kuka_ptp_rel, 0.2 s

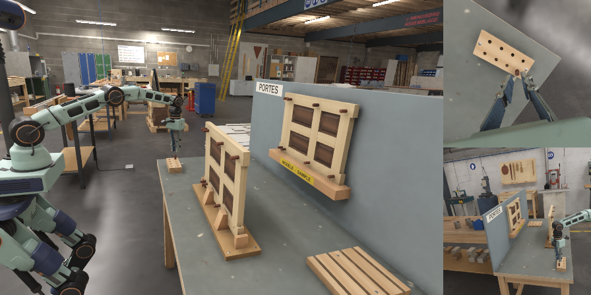R joints -24 64 4 39 -4 78 -19, 649 294 103, -1 0 -100, -71 70 0, 22. Torso joints 324. Base. Camera 463 -1147 564, 30 91 -30, 95 -30 4

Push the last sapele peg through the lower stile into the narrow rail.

PTP_REL {A1 0.01, A2 0.14, A3 0.01, A4 -0.24, A5 0.00, A6 0.12, A7 -0.02}
